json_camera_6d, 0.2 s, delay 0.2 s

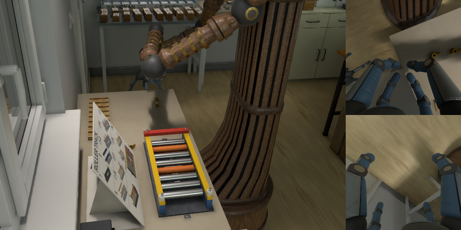R -189 -158 2576, -3 86 51, 15 51 -85, 195, tips 0 -110 179, 109 0 179, 0 109 179, -109 0 179. L -95 -198 2083, -3 86 51, 58 43 -69, 33, tips 0 27 179, 26 0 179, 0 -26 179, -26 0 179. Base. Camera 1753, 3 -86 -51
{"right": {"position": [-0.189, -0.158, 2.576], "rotation": [0.988, -0.051, 0.145, 0.151, 0.511, -0.846], "gripper": 0.195, "thumb": [0.000, -0.110, 0.179], "index": [0.109, 0.000, 0.179], "middle": [0.000, 0.109, 0.179], "ring": [-0.109, 0.000, 0.179]}, "left": {"position": [-0.095, -0.198, 2.083], "rotation": [0.812, -0.279, 0.513, 0.583, 0.431, -0.689], "gripper": 0.033, "thumb": [0.000, 0.027, 0.179], "index": [0.026, 0.000, 0.179], "middle": [0.000, -0.026, 0.179], "ring": [-0.026, 0.000, 0.179]}, "base": [0.000, 0.000, 0.000]}

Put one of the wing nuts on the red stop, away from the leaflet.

{"right": {"position": [-0.189, -0.158, 2.577], "rotation": [0.988, -0.052, 0.145, 0.151, 0.511, -0.846], "gripper": 0.195, "thumb": [0.000, -0.110, 0.179], "index": [0.109, 0.000, 0.179], "middle": [0.000, 0.109, 0.179], "ring": [-0.109, 0.000, 0.179]}, "left": {"position": [-0.095, -0.198, 2.083], "rotation": [0.816, -0.274, 0.509, 0.577, 0.435, -0.691], "gripper": 0.033, "thumb": [0.000, 0.027, 0.179], "index": [0.026, 0.000, 0.179], "middle": [0.000, -0.026, 0.179], "ring": [-0.026, 0.000, 0.179]}, "base": [-0.001, 0.000, 0.017]}
